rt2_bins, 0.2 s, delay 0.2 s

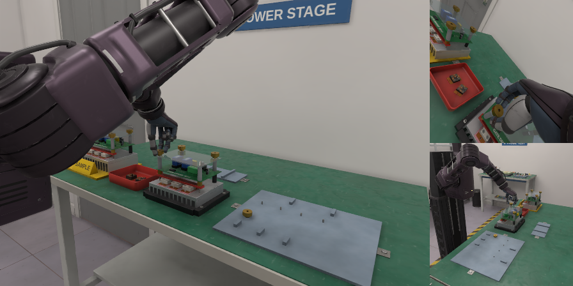R 441 48 126, -1 -1 -100, 96 28 -1, 25, tips 13 21 104, 20 58 105, 5 58 105, -8 34 52, -18 34 46. Base. Camera -59 -476 324, 80 55 -24, 57 -82 2

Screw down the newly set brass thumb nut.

0 128 128 128 128 129 180 175 128 128 128 128 129 128 128 128 128 128 128 129 128 128 128 128 128 128
